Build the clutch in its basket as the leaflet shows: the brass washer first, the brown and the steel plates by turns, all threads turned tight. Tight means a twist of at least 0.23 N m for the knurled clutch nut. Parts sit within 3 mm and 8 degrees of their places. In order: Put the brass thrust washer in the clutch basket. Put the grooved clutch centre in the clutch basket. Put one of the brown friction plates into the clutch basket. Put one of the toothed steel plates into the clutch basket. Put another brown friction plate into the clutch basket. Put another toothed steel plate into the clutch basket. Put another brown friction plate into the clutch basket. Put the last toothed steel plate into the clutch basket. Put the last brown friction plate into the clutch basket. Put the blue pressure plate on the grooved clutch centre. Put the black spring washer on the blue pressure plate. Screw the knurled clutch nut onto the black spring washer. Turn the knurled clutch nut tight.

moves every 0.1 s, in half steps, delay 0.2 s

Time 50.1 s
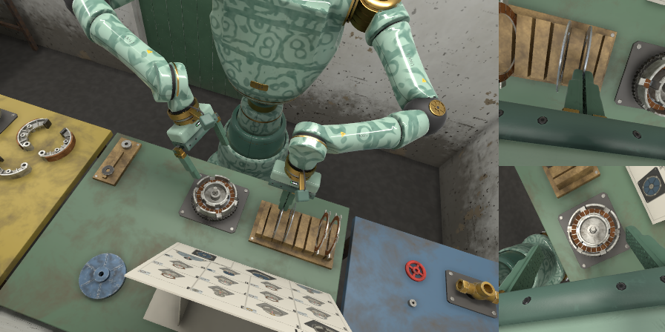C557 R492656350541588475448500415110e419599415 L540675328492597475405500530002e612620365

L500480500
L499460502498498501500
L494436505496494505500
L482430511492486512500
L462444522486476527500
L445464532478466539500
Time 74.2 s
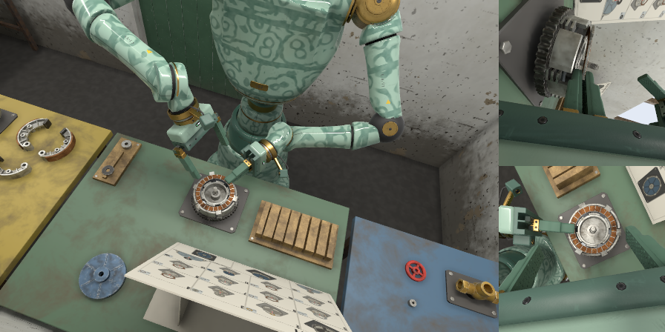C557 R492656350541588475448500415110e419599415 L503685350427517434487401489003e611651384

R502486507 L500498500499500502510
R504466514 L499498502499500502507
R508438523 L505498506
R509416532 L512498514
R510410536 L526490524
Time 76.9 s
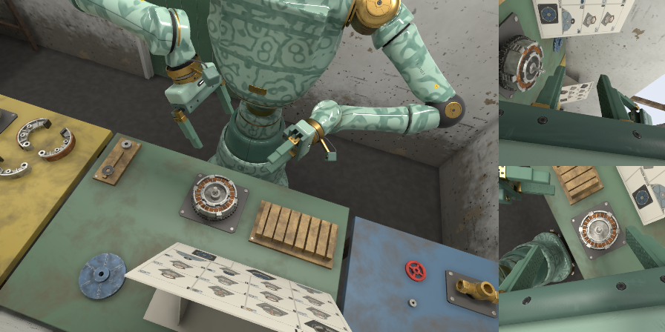C557 R493631353541588475448500415110e414586411 L527656345427517434487401489044e637630379

B528500500
B528499499
B528499499
B527499500
B525500500
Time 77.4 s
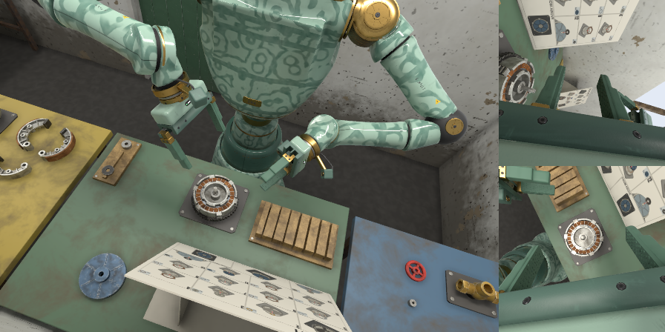C557 R488631339541588475447500415110e409586397 L523656331427517434487401489044e632630365

B522500500
B518500500
B514499500
B510499500
B506500500
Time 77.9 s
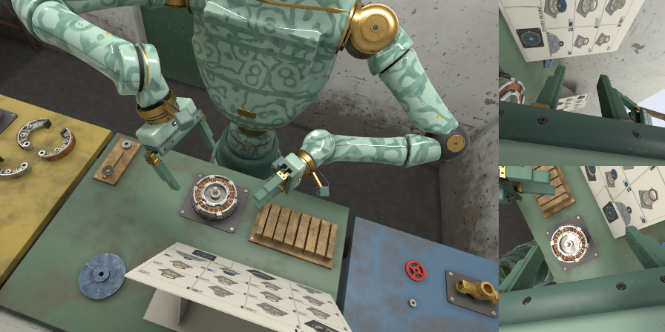C557 R485631328541588475448500415110e406586387 L519656320427517434487401489044e629630355

hold
hold
hold
hold
hold
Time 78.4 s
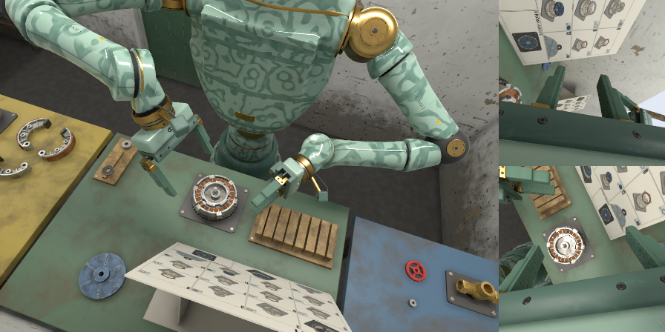C557 R484631326541588475448500415110e405586385 L518656318427517434487401489044e629630353

hold
hold
hold
hold
R490510493502504501500 L512492495
R474524484503510503460 L529482488
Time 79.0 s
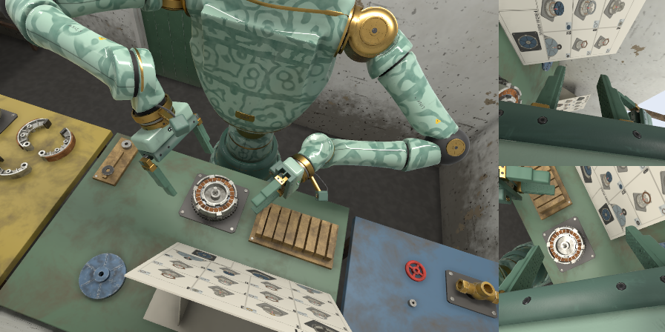C557 R484631326541588475447500415110e405586386 L518656318427517434487401489044e629630353

R451546469507520504460 L553468476
R432562455509528505467 L573456465
R420574445510534507500 L588448457
R415578441510536509500 L592446457
R413580443508538509500 L585452461
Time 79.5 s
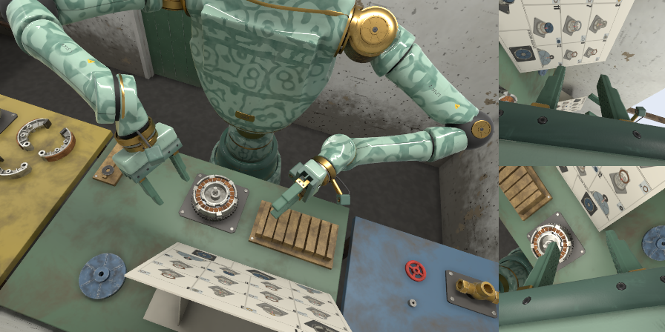C557 R470644317533591474432504427062e404591386 L533647311427517434487401489044e641616361

R413580443506538508500 L570458467
R411580440506538508500 L549470477
R411582440504538507500 L529482486
R413580441502538507500 L512492493
R418578444502536507500
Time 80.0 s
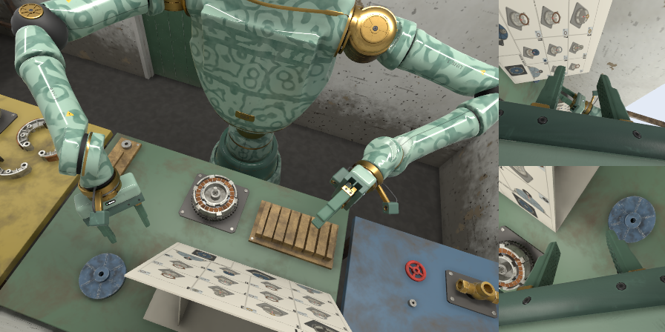C557 R447666302518595473411504454062e408600382 L550638304427517434487401488044e649602372

R431576452502530507500
R448570464500524506500
R469552478499516504500
R484532489
R495514496498502501500
